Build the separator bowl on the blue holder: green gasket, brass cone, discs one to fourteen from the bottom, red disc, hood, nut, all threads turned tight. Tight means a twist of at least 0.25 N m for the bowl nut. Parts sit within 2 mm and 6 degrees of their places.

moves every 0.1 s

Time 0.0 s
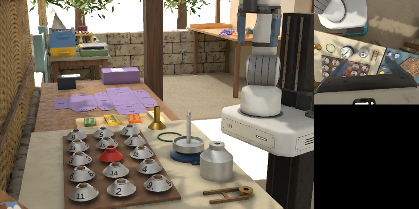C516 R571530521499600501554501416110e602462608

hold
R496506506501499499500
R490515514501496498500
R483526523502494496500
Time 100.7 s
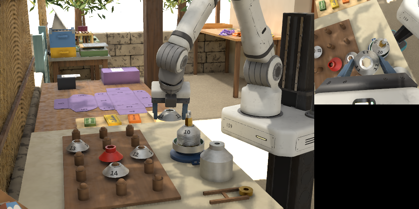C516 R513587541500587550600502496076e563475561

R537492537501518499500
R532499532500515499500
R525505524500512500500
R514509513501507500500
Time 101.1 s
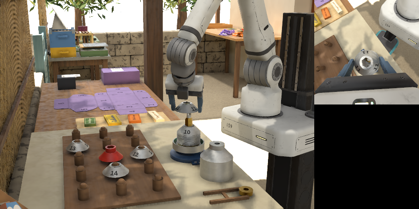C516 R527586554512587549597501474076e569470569

R505510504
R500507500
hold
hold
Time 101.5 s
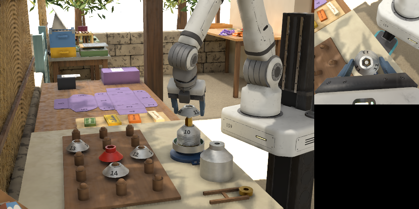C516 R528589555513586549596501472076e568470568

hold
R500510500
R500520501
R499523501
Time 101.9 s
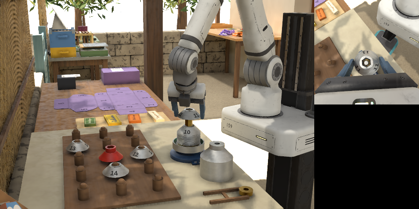C516 R528593555513586549596501472076e565472566

R500520500
R500517500
R500515500
R500513500
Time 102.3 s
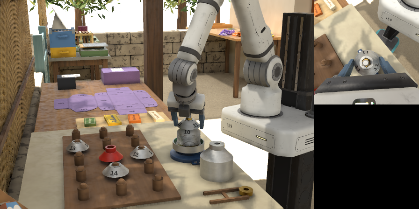C516 R528601555513586549596501472076e561475562

R500510500500501500513
R500506500
hold
hold
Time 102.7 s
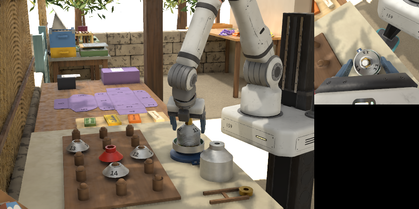C516 R528604555514586549596501471089e559476561

hold
hold
R498486499
R494472498499501500500
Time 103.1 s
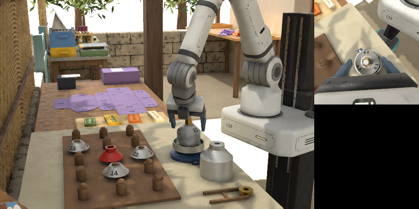C516 R527600555513586549596501471089e560475562

R485462496499504500500
R475461494500507500500
R465477491500510499500
R461497490500511499500
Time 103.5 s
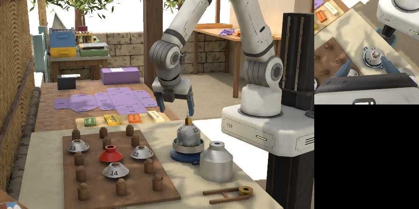C516 R516588552519587546592500460089e561473567

R459518490500511499500
R460531489500511500500
R461537490500511500500
R462537490500511500500
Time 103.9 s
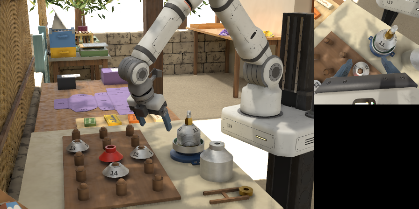C516 R499601548528586543584500446089e544485560

R467534491499509500500
R474529493499507501500
R485521496500504501500
R494515498500502501500
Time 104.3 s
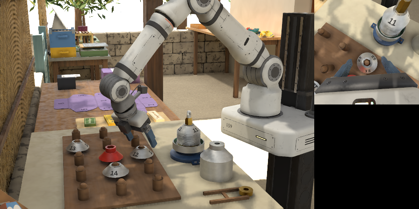C516 R490612545531586540579500439089e532498557

R499508499
hold
hold
hold
R501510501500499500500
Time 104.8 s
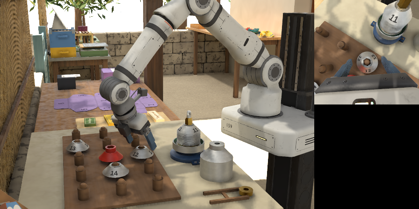C516 R490613545531587539579500438089e531499556

R501519501500498500500
R500521500
R500515500
R500508500
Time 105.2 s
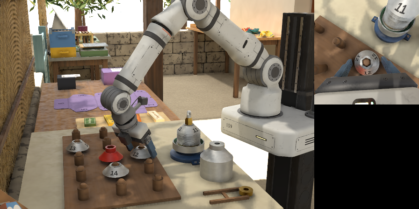C516 R490621545530587540580500440089e528503555

R500502500
hold
R500499500500500500477
hold
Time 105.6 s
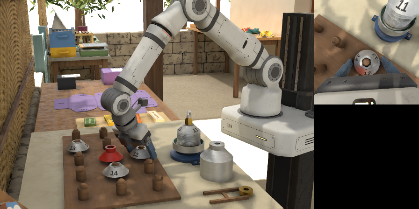C516 R490621545530587540580500440087e528503554

hold
hold
hold
hold
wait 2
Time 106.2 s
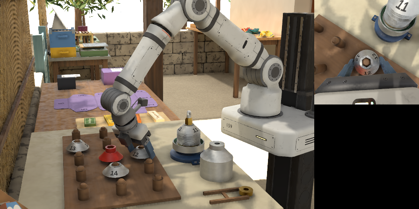C516 R490621545530587540580500440076e528503554

R501487501
R504472501500499500500
R514461504500496500500
R524457506500494500500
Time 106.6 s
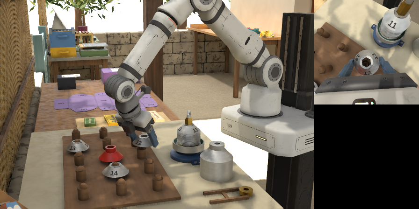C516 R494609546528587541582500443076e533496557

R531457508500492500500
R535459509500491499500
R537461509500490499500
R537463510500490499500
